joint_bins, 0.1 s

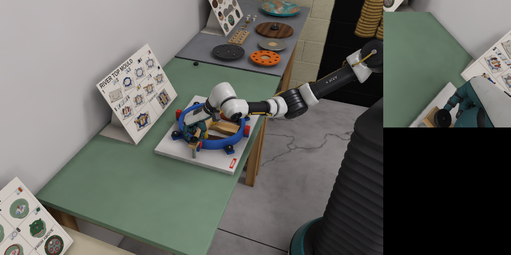R joints 34 35 75 7 -81 38, 539 -559 118, 0 0 -100, 65 -76 0, 15, tips 14 26 124, 15 68 126, 6 44 70, -10 42 62, -22 41 56. Torso joints 371. Base. Camera 1229 200 970, -53 -59 -61, -74 67 -1

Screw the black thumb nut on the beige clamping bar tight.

128 128 128 128 128 128 50 124 129 128 132 128 128 128 128 128 128 128 128 128 128 128 128 128 128 128
